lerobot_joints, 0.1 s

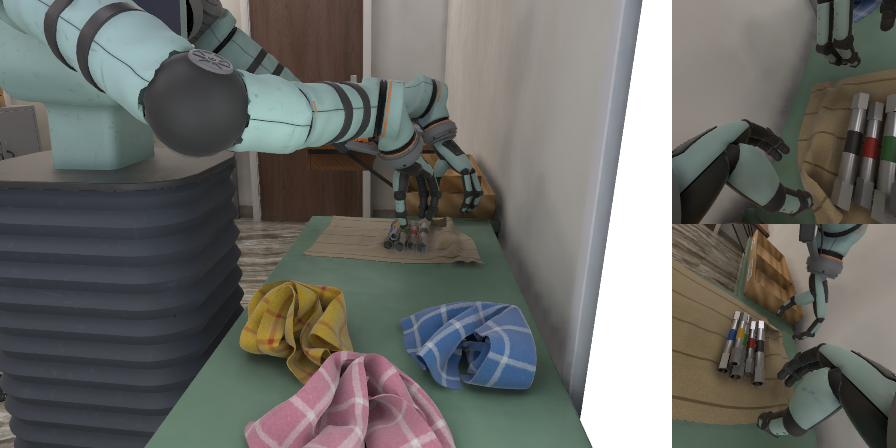R joints 55 33 -62 92 68 -59 29, 490 -6 73, 2 2 -100, 59 81 3, 43, tips 12 12 104, 18 67 105, 4 67 105. L joints 41 27 -27 79 69 -83 19, 556 151 57, -11 4 -99, -81 58 11, 49, tips 13 -9 105, 18 -70 105, 3 -72 105. Torso joints 311. Base. Camera 482 -786 297, -14 95 -29, 99 14 -1
{"right_j1.pos": 55.4, "right_j2.pos": 33.4, "right_j3.pos": -61.9, "right_j4.pos": 92.1, "right_j5.pos": 68.3, "right_j6.pos": -59.2, "right_j7.pos": 28.8, "right_grip.pos": 53, "right_thumb_x.pos": 12.2, "right_thumb_y.pos": 11.8, "right_thumb_z.pos": 104.4, "right_index_x.pos": 18.1, "right_index_y.pos": 67.0, "right_index_z.pos": 105.2, "right_middle_x.pos": 3.7, "right_middle_y.pos": 67.2, "right_middle_z.pos": 105.0, "left_j1.pos": 41.2, "left_j2.pos": 27.3, "left_j3.pos": -27.3, "left_j4.pos": 78.7, "left_j5.pos": 68.8, "left_j6.pos": -83.2, "left_j7.pos": 19.2, "left_grip.pos": 61, "left_thumb_x.pos": 12.6, "left_thumb_y.pos": -8.9, "left_thumb_z.pos": 104.6, "left_index_x.pos": 17.8, "left_index_y.pos": -69.9, "left_index_z.pos": 105.1, "left_middle_x.pos": 3.1, "left_middle_y.pos": -71.6, "left_middle_z.pos": 105.3, "t1.pos": 311.2, "forward.pos": 0.0, "left.pos": 0.0, "turn_left.pos": 0.0}

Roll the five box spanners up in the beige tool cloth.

{"right_j1.pos": 59.8, "right_j2.pos": 29.7, "right_j3.pos": -62.6, "right_j4.pos": 80.2, "right_j5.pos": 79.5, "right_j6.pos": -55.6, "right_j7.pos": 11.3, "right_grip.pos": 55, "right_thumb_x.pos": 12.2, "right_thumb_y.pos": 10.9, "right_thumb_z.pos": 104.4, "right_index_x.pos": 18.1, "right_index_y.pos": 67.4, "right_index_z.pos": 105.2, "right_middle_x.pos": 3.7, "right_middle_y.pos": 68.0, "right_middle_z.pos": 105.0, "left_j1.pos": 40.8, "left_j2.pos": 29.1, "left_j3.pos": -26.0, "left_j4.pos": 77.9, "left_j5.pos": 74.6, "left_j6.pos": -81.0, "left_j7.pos": 7.1, "left_grip.pos": 61, "left_thumb_x.pos": 12.6, "left_thumb_y.pos": -8.5, "left_thumb_z.pos": 104.6, "left_index_x.pos": 17.8, "left_index_y.pos": -70.1, "left_index_z.pos": 105.1, "left_middle_x.pos": 3.2, "left_middle_y.pos": -69.6, "left_middle_z.pos": 105.3, "t1.pos": 311.1, "forward.pos": 0.1, "left.pos": 0.0, "turn_left.pos": 0.0}
